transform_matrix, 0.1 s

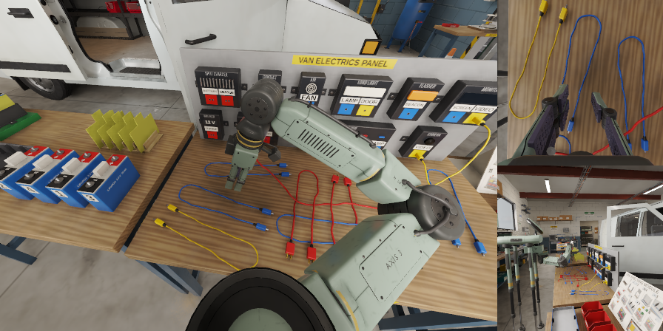R 563 98 130, -1 26 -96, 100 4 0, 36. Base. Head 8 46. Camera 236 12 531, 69 10 -72, 15 -99 0
matrix: -0.039 0.999 -0.006 0.563 0.963 0.039 0.265 0.098 0.265 0.005 -0.964 0.130; gripper: 0.036
base: 0.000 0.000 0.000
head: 0.146 0.802

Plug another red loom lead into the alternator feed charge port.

matrix: -0.328 0.941 -0.083 0.542 0.909 0.338 0.243 0.054 0.257 0.004 -0.967 0.130
